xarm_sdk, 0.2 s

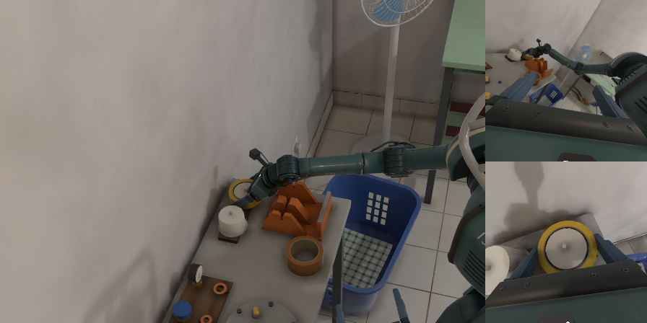R 641 -459 36, 64 -27 -72, -40 -92 -1, 100. L 342 107 292, 7 -100 -7, -94 -9 32, 110. Base. Camera 461 837 1408, 10 -72 -69, -99 -5 -9
right.set_servo_cartesian([640.7, -458.5, 35.9, -179.2, -44.3, -23.9])
right.set_gripper_position(772)
left.set_servo_cartesian([341.6, 106.8, 292.0, 101.9, -70.8, -7.2])
left.set_gripper_position(850)
base.move(0.0, 0.0, 0.0)

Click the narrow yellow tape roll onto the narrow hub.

right.set_servo_cartesian([639.7, -458.2, 43.2, -178.5, -42.1, -24.8])
right.set_gripper_position(665)
left.set_servo_cartesian([343.3, 105.5, 292.2, 102.2, -70.7, -7.4])
